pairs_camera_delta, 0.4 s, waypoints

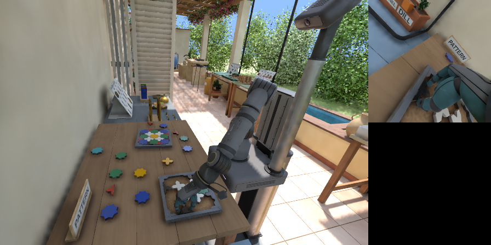R 2 310 599, -6 90 44, -97 4 -22, 20, tips 12 17 105, 12 63 105, 5 36 60. Base. Camera 561, 7 -90 -43

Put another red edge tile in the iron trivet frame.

position x=-8 y=-37 z=+14 rotation rx=-0.2 ry=+2.5 rz=+1.3 grip=-1 thumb thumb_x=+0 thumb_y=+0 thumb_z=+0 index index_x=+0 index_y=+0 index_z=+0 middle middle_x=+0 middle_y=+0 middle_z=+1
